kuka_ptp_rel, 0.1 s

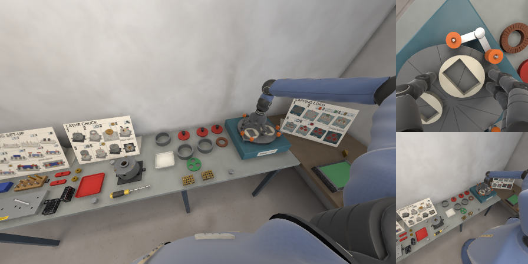R joints 94 63 -115 93 -68 0 73, 729 -568 129, 1 0 -100, 68 73 1, 114, tips 0 -69 177, 15 67 178, -15 67 178. Torso joints 839. Base. Head -12 46. Camera 135 -26 852, 68 -14 -72, -21 -98 0

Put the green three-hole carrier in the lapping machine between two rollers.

PTP_REL {A1 0.24, A2 0.16, A3 0.12, A4 0.19, A5 -0.33, A6 0.04, A7 0.02}
GRIP(115.1)
